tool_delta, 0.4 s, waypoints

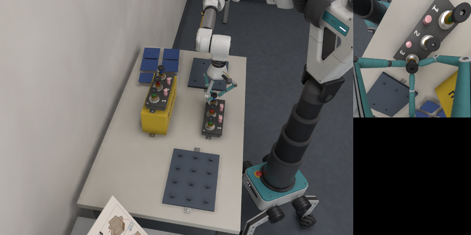R 184 1007 1036, 0 100 0, -100 0 2, 34, tips 0 -23 167, 20 12 167, -21 12 167. Base. Camera 1063, 1 74 67, 100 -2 0

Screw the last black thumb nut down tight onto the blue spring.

R500500499500500386499t500500500i500499500m500500500
